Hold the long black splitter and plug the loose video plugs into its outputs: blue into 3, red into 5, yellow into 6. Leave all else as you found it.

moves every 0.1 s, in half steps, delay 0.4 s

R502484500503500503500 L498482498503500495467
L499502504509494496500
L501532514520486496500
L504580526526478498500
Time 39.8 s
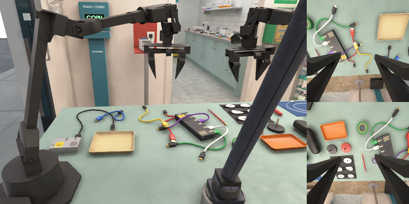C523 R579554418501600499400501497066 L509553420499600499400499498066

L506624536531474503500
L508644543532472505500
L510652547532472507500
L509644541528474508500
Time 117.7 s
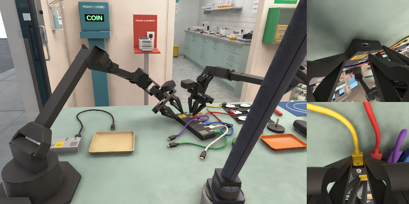C523 R543606459459590485536500407019 L530603451575559470554471579041

R488464503
hold
hold
hold
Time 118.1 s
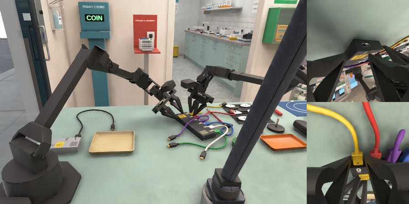C523 R543605459460590485536500407025 L530603451575559470554471579041

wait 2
R496432509508502508500 L490536490490500508500
R503402514 L494508493493498504500
R516374517510502510500 L493452497498496500500
R527348521510502510540 L489396496506490499500
R540336514513502511540 L486372483509476504500
R551340499511500512540 L487360468514460509490
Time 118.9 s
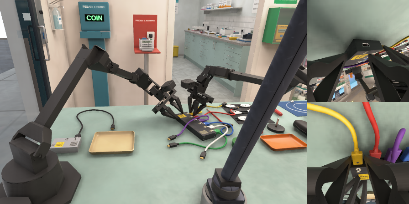C523 R543605459460590485536500407025 L530603451575559470554471579040

R563350478510500510500 L486384446513438520500
R571362462 L479420425504420528500
R577370452 L473448414499410531500
R577376448 L470464410493406532500
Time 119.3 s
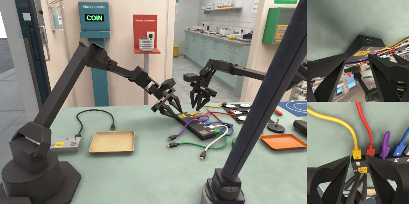C523 R547597460460590484535499406035 L528600449574560471552475582040

R566390455508500507500 L470474410490406531500
R553408464 L474482410486406528500
R535428474 L477488407483410524500
L478492409480416521500
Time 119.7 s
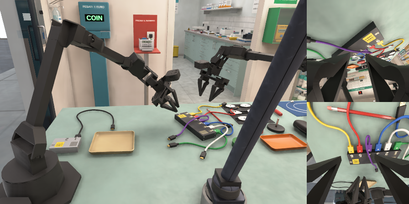C523 R557583456459590485535500406066 L525591440569572499520483596030

L481490424485432516500
L485486442488448511500
L492478465495470505500
hold
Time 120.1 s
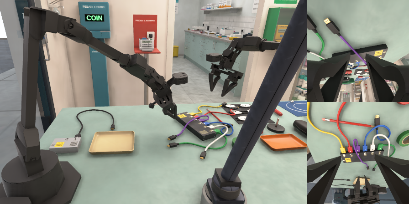C523 R565575450459590485535500406066 L520594426547586520468495595030

L501470494
hold
L504474499505498493497
L503504497503496495500
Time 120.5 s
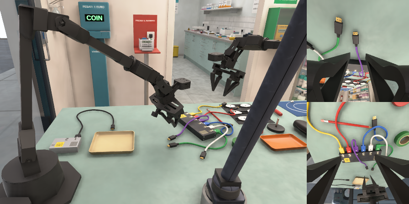C523 R566575449459590484535500406066 L517597415530592524439500579030

L505538495502492498500
L505560493500492500500
L503574493
L501560496500496500500
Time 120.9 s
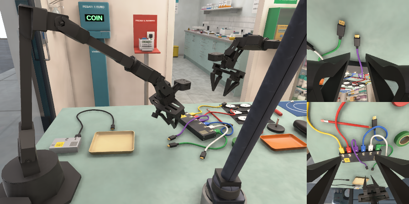C523 R566575449459590484535500406066 L516598414529593524437500578027

L502540500
L502522500
hold
hold
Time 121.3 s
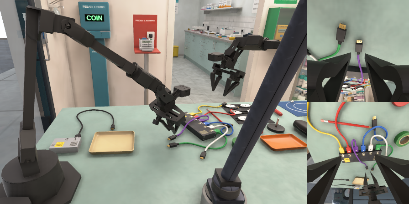C523 R566575449459590484535500406066 L517605414528593525434500575027

hold
L502498500500500500473
hold
hold
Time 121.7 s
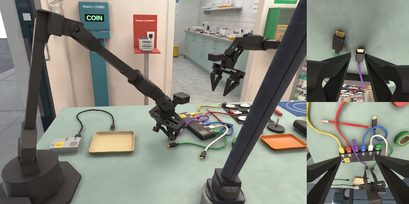C523 R566575449459590484535500406066 L517610413528593525433500574027

hold
hold
hold
L498464521505508495500
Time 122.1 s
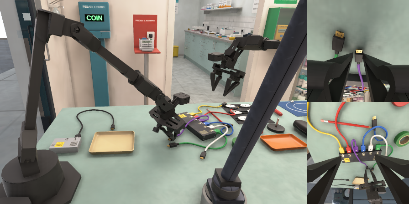C523 R566575449459590484535500406066 L516610413528593525433500574015

L491440543507516492500
L477448564505528495500
L468462579503536493500
L470472585503542493500
L472480586503544493500
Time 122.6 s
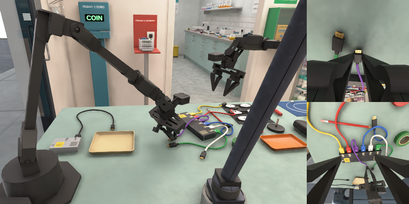C523 R566575449459590484535500406066 L516610414528593524435500576015

L479492579503540493500
L484504567501532496500
L493508551501520496500
L500510537503510495500
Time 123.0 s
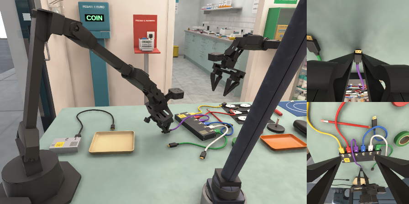C523 R566575449459590484535500406066 L511607424532593518453499588015

L505504523503504495500
hold
hold
hold
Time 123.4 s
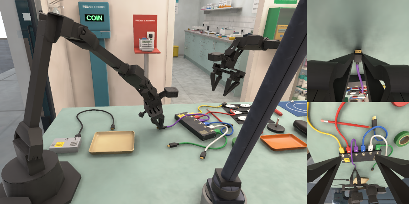C523 R566575449459590484535500406066 L507609432536593512470499595015

L503500512502498500512
hold
hold
hold
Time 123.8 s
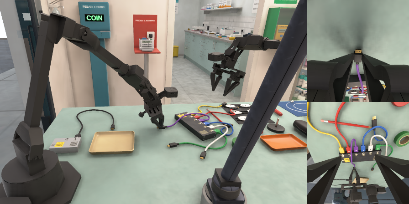C523 R566575449459590484535500406066 L508610433537592512471499596015

hold
hold
L498448509505498495539
L488402511508498492500
L474370502507498492500
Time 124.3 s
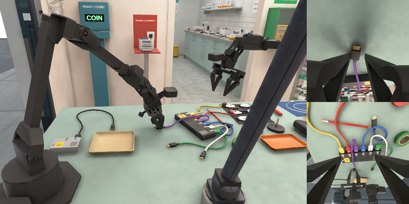C523 R566575449459590484535500406066 L507610434537592513471499596026

L462348496
L457348489
L456354487
L462370488507500494500
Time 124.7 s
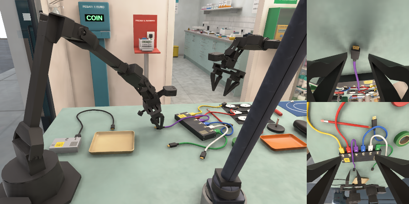C523 R566575449459590484535500406066 L506607434537592512470499595045

L472388492509500494500
L485412499
hold
hold
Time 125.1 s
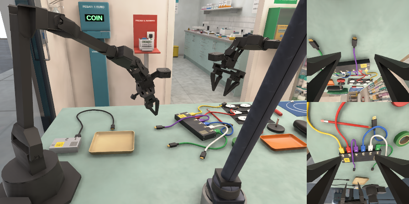C523 R566575449459590484535500406066 L500589432538592513470499595065

hold
L502458508
hold
hold
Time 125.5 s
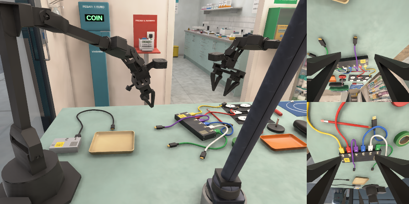C523 R566575449459590484535500406066 L497581431538592513470499595065

hold
hold
hold
hold
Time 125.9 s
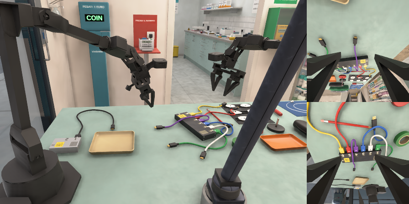C523 R566575449459590484535500406066 L497581431538592513470499595065

hold
hold
hold
hold
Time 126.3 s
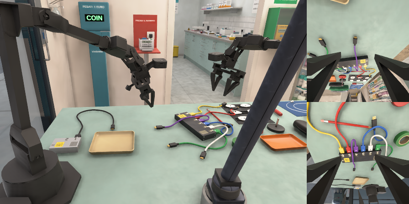C523 R566575449459590484535500406066 L497581431538592513470499595065

done
